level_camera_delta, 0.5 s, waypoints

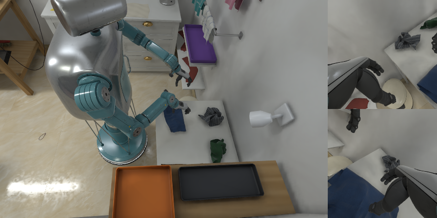R 188 1014 582, 0 100 0, 100 0 6, 71, tips 15 4 124, 21 89 126, 4 89 125. L 212 977 790, 1 99 -17, -100 0 -6, 70, tips 15 -4 125, 21 -89 125, 4 -89 125. Base. Camera 1079, 7 86 51, 100 -8 0

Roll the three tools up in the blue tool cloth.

R495538501500492500501t500500500i500500500m500500500 L500500500500500500499t500500500m500500500 B500500500
